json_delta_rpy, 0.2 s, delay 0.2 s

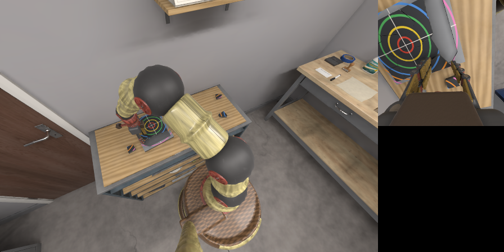R 522 255 70, -1 -1 -100, -97 22 0, 57. Base. Camera 39 165 870, 46 -23 -86, -44 -90 0

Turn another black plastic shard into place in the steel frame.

{"arm": {"position": {"x": -0.3, "y": 0.5, "z": -2.4}, "rotation": {"roll": 0.2, "pitch": -0.1, "yaw": -0.3}, "grip": 0.39}}
